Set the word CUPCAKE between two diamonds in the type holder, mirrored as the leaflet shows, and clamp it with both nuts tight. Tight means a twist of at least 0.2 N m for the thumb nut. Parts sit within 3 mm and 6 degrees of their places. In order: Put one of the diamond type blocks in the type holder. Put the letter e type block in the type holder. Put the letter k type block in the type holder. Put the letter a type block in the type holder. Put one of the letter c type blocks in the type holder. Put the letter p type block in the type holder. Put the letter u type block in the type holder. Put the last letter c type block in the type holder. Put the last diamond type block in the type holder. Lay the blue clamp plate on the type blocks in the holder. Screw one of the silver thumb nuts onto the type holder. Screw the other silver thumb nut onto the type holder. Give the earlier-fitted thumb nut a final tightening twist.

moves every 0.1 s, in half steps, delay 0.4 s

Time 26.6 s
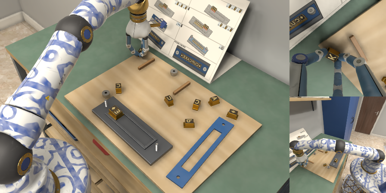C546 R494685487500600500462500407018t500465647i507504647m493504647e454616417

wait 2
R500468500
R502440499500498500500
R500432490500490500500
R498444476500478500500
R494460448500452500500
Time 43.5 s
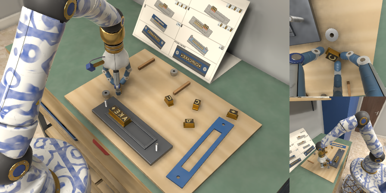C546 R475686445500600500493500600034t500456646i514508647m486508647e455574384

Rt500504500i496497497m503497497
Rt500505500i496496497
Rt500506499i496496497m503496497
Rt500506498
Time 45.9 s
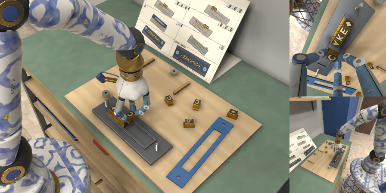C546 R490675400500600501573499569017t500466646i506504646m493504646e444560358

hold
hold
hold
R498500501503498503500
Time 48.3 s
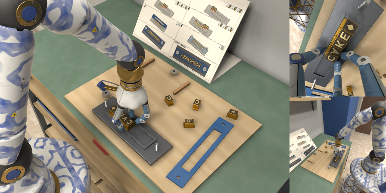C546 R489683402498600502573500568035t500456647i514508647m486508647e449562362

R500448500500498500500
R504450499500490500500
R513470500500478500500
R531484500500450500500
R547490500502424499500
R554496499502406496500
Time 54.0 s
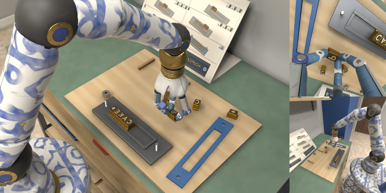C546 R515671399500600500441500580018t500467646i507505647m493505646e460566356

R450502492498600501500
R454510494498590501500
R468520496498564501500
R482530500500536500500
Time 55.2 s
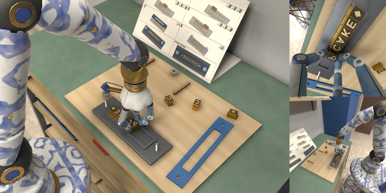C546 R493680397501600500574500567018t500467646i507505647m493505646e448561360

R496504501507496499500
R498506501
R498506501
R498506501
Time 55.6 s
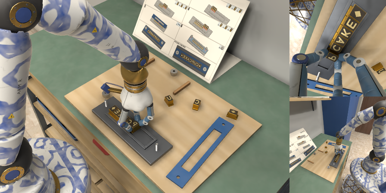C546 R492681397501600501573499568018t500467646i507505647m493505646e448561359

hold
hold
hold
Rt500486500i507504500m492504500
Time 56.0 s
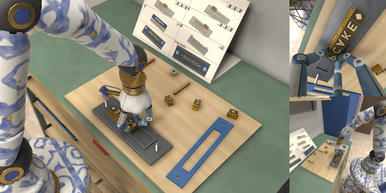C546 R492682397501600504572496569018t500467646i507505647m493505646e448561359

Rt500482500m493504500
Rt500481499i507504500m493505500
Rt500496500i503501500m497502500
Rt500505501m500500501
Rt500508501i499499500
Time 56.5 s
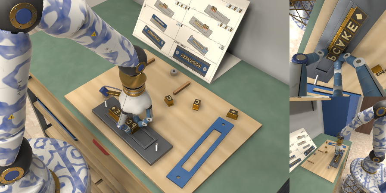C546 R492682397501600504572496569021t500464646i508506647m492505646e448561359

Rm501499500
hold
Rt500501500
hold
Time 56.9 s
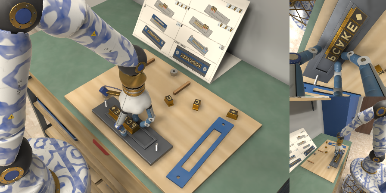C546 R492682398501600504572496569039t500451646i514509647m485509646e448561359

hold
R500472500
R501448502500498500500
R505450506500490500500
R515472521497478500500
R535488546497450500500
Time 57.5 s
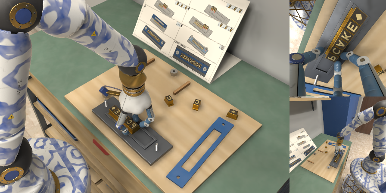C546 R492682398501600504572496569034t500456647i513508647m487508646e448561359

R553492570499422498500
R564496587497404497500
R567502590497398497500
R565510589499400498500
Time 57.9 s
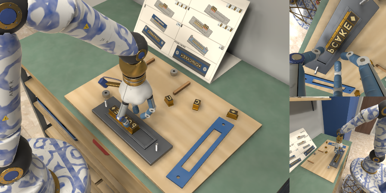C546 R493674399501600504567497574034t500456647i513508647m487508646e445560357

R561518580500408500500
R543534558502434499500
R525546534500462497500
R509534514500484497500
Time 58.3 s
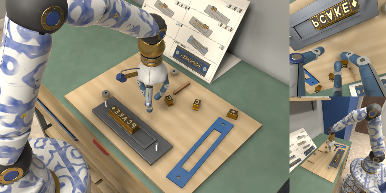C546 R505673416500600501508499600034t500457647i513508647m487508646e458567365

hold
hold
hold
R506504498
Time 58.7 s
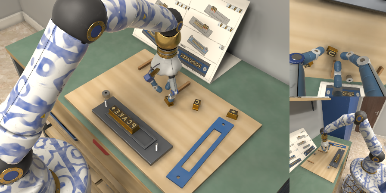C546 R515679428499600500460500592034t500457647i513508647m487508646e471578373

R509510498
R507520499
R503526500
R502520499
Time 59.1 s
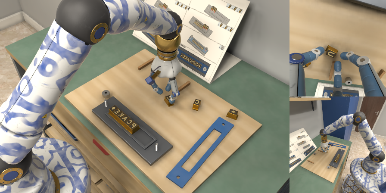C546 R515681429500600500458500591034t500457647i513508647m487508646e471578374

hold
hold
hold
Rt500510500i494496499m506496500
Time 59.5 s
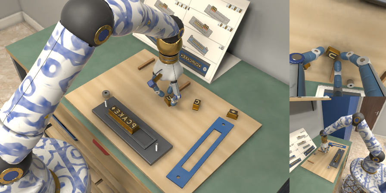C546 R517684429500600500458500591034t500457647i513508647m487508646e473580375

hold
Rt500507500
Rm505497500
Rt500502499i498497500m506496499
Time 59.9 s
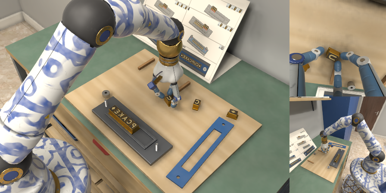C546 R517686428500600500458500591033t500457647i513508647m487508646e473581375

Rt500503499i497496500m506495498
Rt500504499i496495500
Rt500505499i495496499m504496497
Rt500507498i495496497m503496496
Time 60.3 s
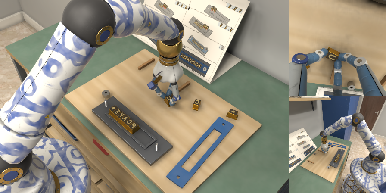C546 R517685428500600500458500591020t500465647i508505647m493505647e473580375

Rt500508498i496498496m500498497
hold
hold
R498470501
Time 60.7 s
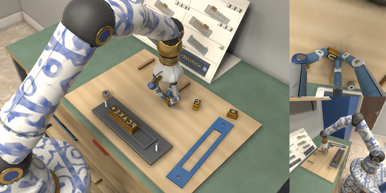C546 R517685428500600500458500591017t500465647i507503648m494504647e473580375

R499440498
R495434491500508500500
R488444476500522500500
R472462448500552500500
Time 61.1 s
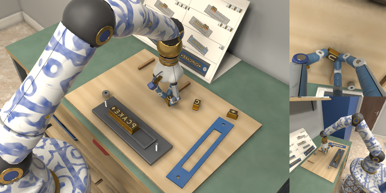C546 R517685428500600500458500591018t500466646i506505646m492505646e473581375

R458474421498580501500
R447488401498598501500
R445496395498604501500
R445502395498604501500
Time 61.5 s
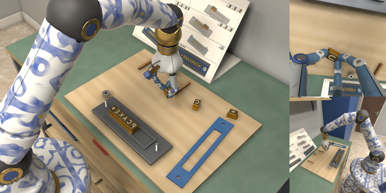C546 R515673425501600500469500595018t500467646i506505646m492505646e468575371

R449508404500596503500
R465520433500568503500
R479528463497538503500
R487538490497516503500
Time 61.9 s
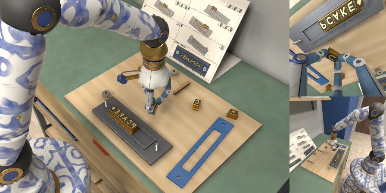C546 R504671405501600501538499593018t500467646i506505646m492505646e454564362

R488540505
R492528506
hold
hold
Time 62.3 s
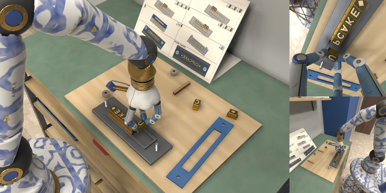C546 R497675393500600500573499568018t500467646i506505646m492505646e447560356

hold
hold
hold
R497502500497496503500
R494504502494494505500
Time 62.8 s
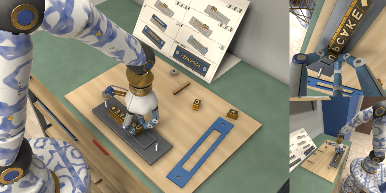C546 R496680394500600500573500568018t500467646i506505646m492505646e449561359

R495506504495494504500
R497508503
R498508501
R498506501
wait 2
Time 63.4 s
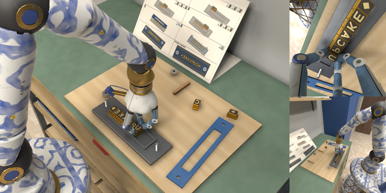C546 R495681394498600497571504570018t500467646i506505646m492505646e451562360

hold
Rt500486500i507504500m493504500
Rt500482499
Rt500481499i507504500m493504500
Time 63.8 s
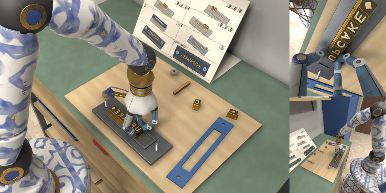C546 R495682394498600497571504571018t500467646i505505646m492505646e451563360

Rt500496500i505502500m497502500
Rt500505501i502500501m500500501
Rt500508501m502499501
Ri500499500
hold
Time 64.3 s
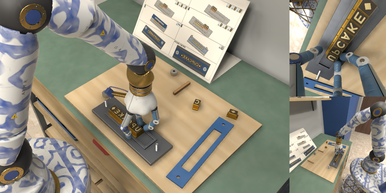C546 R495682394498600497571504571038t500450646i511509646m486508646e451563361

Rt500501500i500499500
hold
hold
R500474500
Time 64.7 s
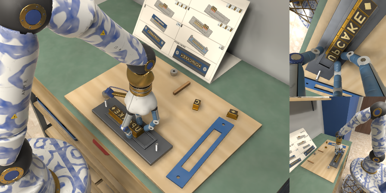C546 R495682394498600497571504571035t500456647i513508647m486508647e451563361

R501448502
R509450505
R523468515500496500500
R552484532500490500500
R578492550503484500500
R595498562503480500500
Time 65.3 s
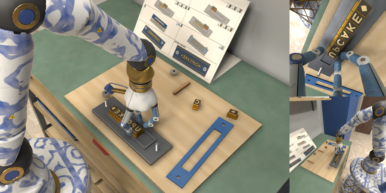C546 R495677394498600497571503571034t500456647i514508647m487508647e448561359

R603500565503478497500
R604502567503478497500
R604504567505478496500
R600510565505478496500
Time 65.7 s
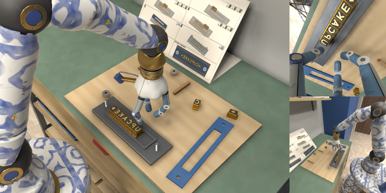C546 R505672401498600498566503575034t500456647i514508647m487508647e454564361

R590520558502482496500
R566538542502486496500
R536550525
R513536510503496497500
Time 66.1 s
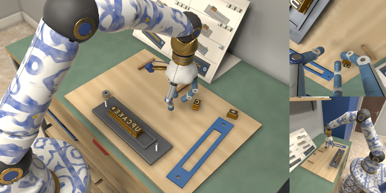C546 R527672414498600499553502585034t500456647i514508647m487508647e470575370

hold
hold
R500500500
hold
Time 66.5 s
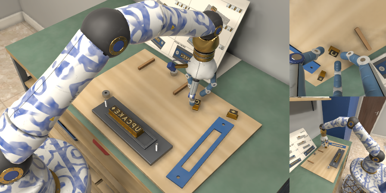C546 R541679423499600499545501589034t500456647i514508647m487508647e481589377

R503502497
R505506496
R505518496
R502526499
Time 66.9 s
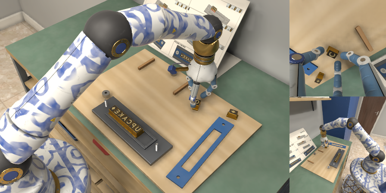C546 R541681424500600500544500590034t500456647i514508647m487508647e481590377

R500520500
hold
hold
hold
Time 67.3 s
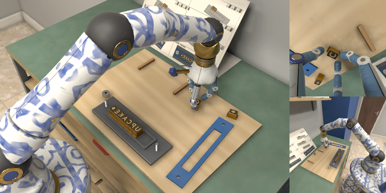C546 R542684423500600500544500590034t500456647i514508647m487508647e482591377

Rt500510500i493496500m506496500
hold
hold
Rm504498499
Rt500502500i497498499m505498499
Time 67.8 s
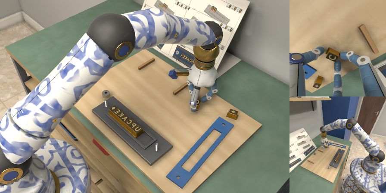C546 R542685423500600500544500590033t500457647i513508647m487508647e482592378

Rt500503499i497497498m505497498
Rt500504498i496496497m505496497
Rt500505498
Rt500506498i496496497m503496497
Rt500508498i495497497m502496497
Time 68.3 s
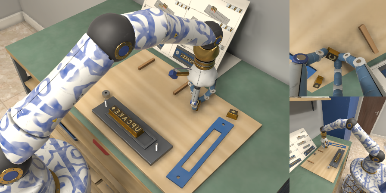C546 R542685423500600500544500590019t500465647i507505647m493505647e482592378

hold
hold
R500470500
R499440498
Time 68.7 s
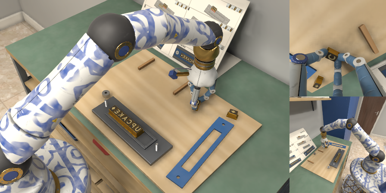C546 R542685423500600500544500590017t500465646i507504646m494504646e482592378

R491432492
R479444481500504500500
R454460463498512501500
R429474442498518501500
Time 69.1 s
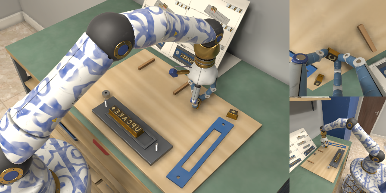C546 R542682423500600500544500590017t500466646i506504646m493504646e482591377

R415486428498522501500
R408494420498526501500
R407498421498526501500
R404498421498524501500
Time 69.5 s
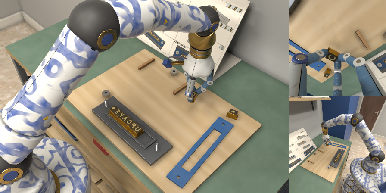C546 R535671418500600500549500587017t500466646i506505646m493504646e476582373

R409502425498524501500
R417510431500522503500
R442520452498516504500
R466530471497508503500
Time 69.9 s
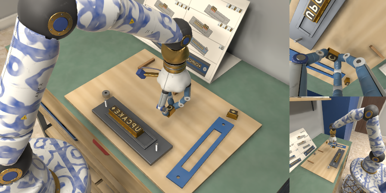C546 R516670402501600501563499577017t500466646i506505646m493504646e460567363

R481540492
R488540505498502501500
R492526506
hold
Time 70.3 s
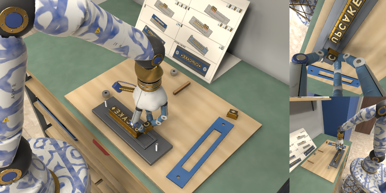C546 R501673390501600501573499568017t500466646i506505646m493504646e448560355

hold
hold
hold
hold
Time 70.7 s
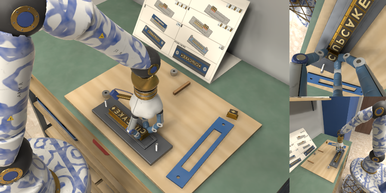C546 R499680390500600500574500567017t500466646i506505646m493504646e450561358

R497502503501496502500
R495504504503492503500
R495506504
R497506503
R498506501
R498506501
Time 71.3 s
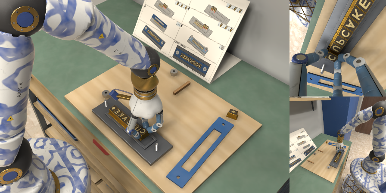C546 R499680390500600500573500568017t500466646i506505646m493504646e450562358

hold
hold
hold
Rt500486500i507504500m492504500
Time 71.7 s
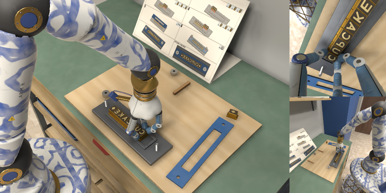C546 R498682391499600501571500570017t500466646i506505646m492504646e451562358

Rt500482499m493504500
R500500500t500481499i507504500m493504500
Rt500496500i506503500
Rt500506501i502500501m500501501
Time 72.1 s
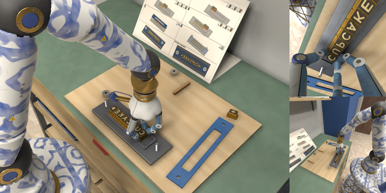C546 R498682391499600501571500570018t500466646i506505646m492504646e452562358

Rt500508501m502500501
Rt500505501
hold
Rt500501500
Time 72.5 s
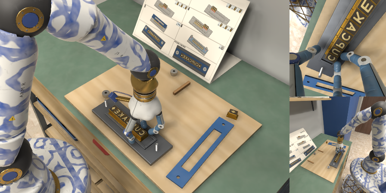C546 R498682391499600501571500570040t500449646i514509646m485508646e452562358

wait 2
R500472500
R503448500
R511450504500506500500
R529470507500514500500
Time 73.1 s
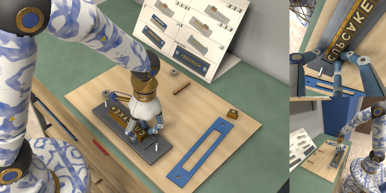C546 R498682391499600501571500570034t500456647i514508647m487508647e452562358

R565486516498532501500
R597492523498550501500
R619498528498560501500
R628500529499564498500
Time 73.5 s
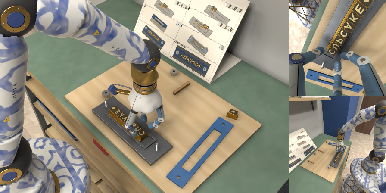C546 R499675391499600501573500569034t500456647i514508647m487508647e448560356

R631502530500566497500
R631502530500568497500
R634502530499568498500
R634504530499566498500
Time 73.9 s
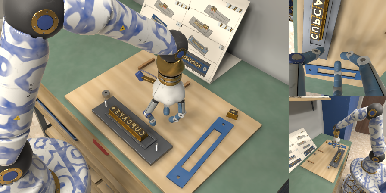C546 R517672395498600500590502543034t500456647i514508647m487508647e459566362

R624510527499562496500
R613518524499558496500
R581534519502542496500
R549548512502524496500
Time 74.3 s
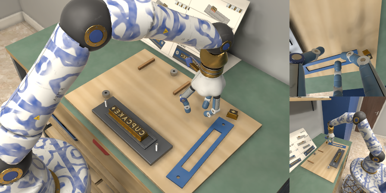C546 R544672401498600500600502495034t500456647i514508647m487508647e476581371

R522534505500510497500
R508514501
hold
R500498500502500499500
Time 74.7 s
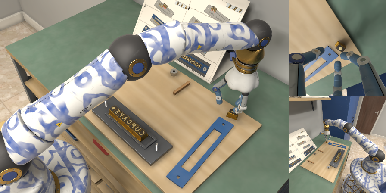C546 R567676407499600499590501457034t500456647i514508647m487508647e492606377

R500500500
R503504497
R506510498
R504520499
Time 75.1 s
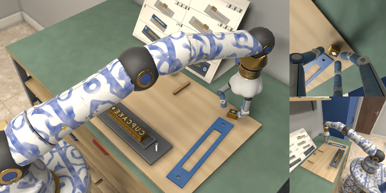C546 R570680407500600499588500453034t500456647i514508647m487508647e495612377

R502528499
R499522498
hold
hold
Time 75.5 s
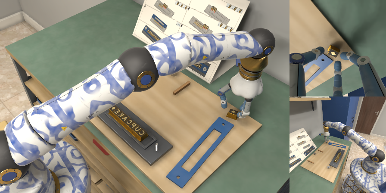C546 R570681407500600500588500453034t500456647i514508647m487508647e495613377

hold
Rt500510500i493496500m506496500
hold
Rt500507500
